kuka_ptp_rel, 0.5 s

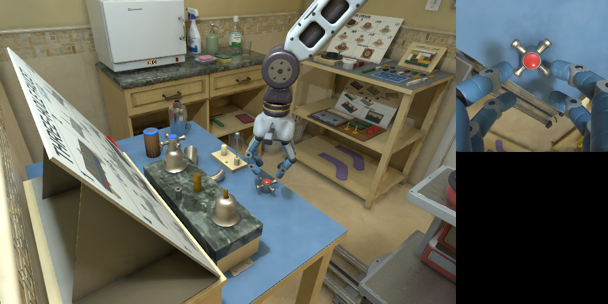R joints 49 29 115 0 36 4, 610 -370 62, -1 0 -100, 62 -79 0, 37, tips 18 -26 146, 18 26 147, -18 26 146, -18 -26 147. Torso joints 404. Base. Camera 1054 41 467, -52 -68 -52, -81 59 3

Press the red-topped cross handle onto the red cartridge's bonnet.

PTP_REL {A1 0.15, A2 3.08, A3 0.71, A4 -0.04, A5 -3.78, A6 -0.11}
GRIP(36.5)
